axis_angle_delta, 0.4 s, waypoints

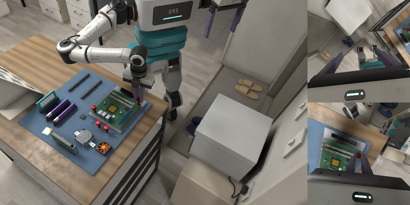R 394 -261 74, 0 0 -100, 67 75 1, 18. L 346 136 327, 0 0 -100, 0 -100 0, 128. Base. Camera 1029 -497 903, -56 28 -78, 38 92 6

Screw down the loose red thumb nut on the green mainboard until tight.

right position: 0.0 0.0 0.0; rotation: 0.01 0.01 -1.00 54.6; gripper: 0.0
left position: 0.0 0.0 0.0
base: 0.0 0.0 0.0
